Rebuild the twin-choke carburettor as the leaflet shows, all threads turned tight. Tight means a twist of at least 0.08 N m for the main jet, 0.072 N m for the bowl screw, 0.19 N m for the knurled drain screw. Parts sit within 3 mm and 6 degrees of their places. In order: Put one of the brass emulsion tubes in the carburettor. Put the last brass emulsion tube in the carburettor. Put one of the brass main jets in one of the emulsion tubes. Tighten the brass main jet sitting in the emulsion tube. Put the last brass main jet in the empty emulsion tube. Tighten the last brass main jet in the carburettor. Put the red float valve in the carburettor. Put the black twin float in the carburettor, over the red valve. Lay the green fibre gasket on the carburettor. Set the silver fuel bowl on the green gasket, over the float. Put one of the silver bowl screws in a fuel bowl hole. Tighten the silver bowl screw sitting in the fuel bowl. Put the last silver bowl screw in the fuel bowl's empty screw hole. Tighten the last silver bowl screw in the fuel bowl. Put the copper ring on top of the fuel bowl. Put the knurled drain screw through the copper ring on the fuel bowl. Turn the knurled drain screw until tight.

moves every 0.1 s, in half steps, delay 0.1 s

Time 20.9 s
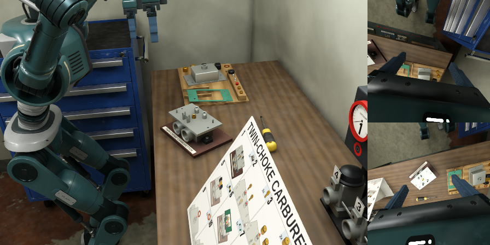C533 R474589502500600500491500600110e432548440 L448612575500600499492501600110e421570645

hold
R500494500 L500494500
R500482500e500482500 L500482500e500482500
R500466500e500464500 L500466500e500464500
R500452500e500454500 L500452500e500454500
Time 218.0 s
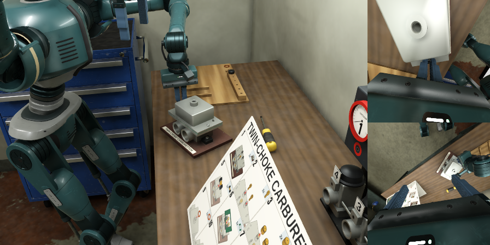C533 R467571457501600500528500596110e406530415 L489651501502600496400502495008e489583578

L498504496502616498500
L498504496502616498500
L498504498502616498500
L498504498502616498500e500498500
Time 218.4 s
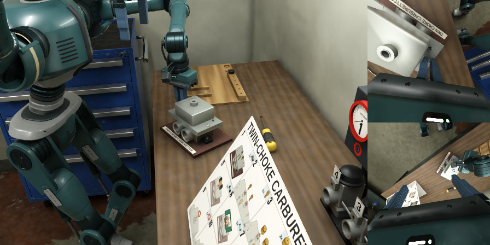C533 R467571457501600500528500596110e406530415 L490651501502600496437504577008e489583578

Re500506502 L498504498502616496500
L498504498504616496500
L498504498504614498500
L498504498504614498500e500496498
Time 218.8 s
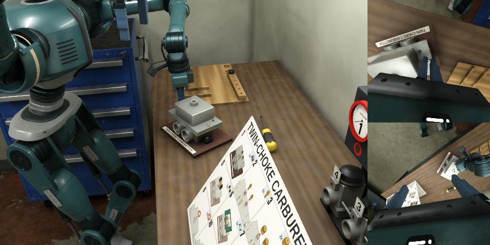C533 R467571457501600500528500596110e406531415 L490651501503600497504503600008e489583578

L498504498502616498500
L498504498502616498500
L498504498504614498500
L498504498504614496500
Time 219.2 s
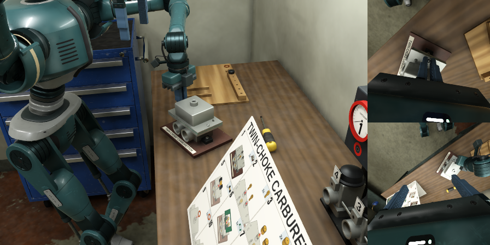C533 R467571457501600500528500596110e406530415 L490651501502600496582500557008e489583577

L498504498502590496500
L498504498500548498500
hold
hold
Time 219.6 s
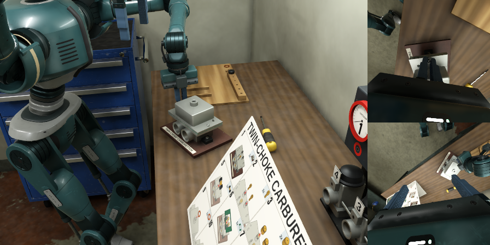C533 R467571457501600500528500596110e406530415 L490651501502600496598498520008e489583577

L498504498500502500510
L498504498500502500505
L496504500500494502500
L496504500498456502500e500498502
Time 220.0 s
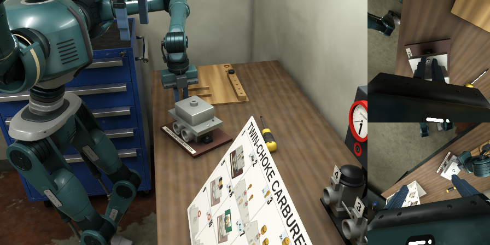C533 R467571457501600500528500596110e406530415 L489651501502600497598498520013e489583577

L500504500496414502500
L500504498496392502500
L502504498496388502500
L502504498496386502500e500498500
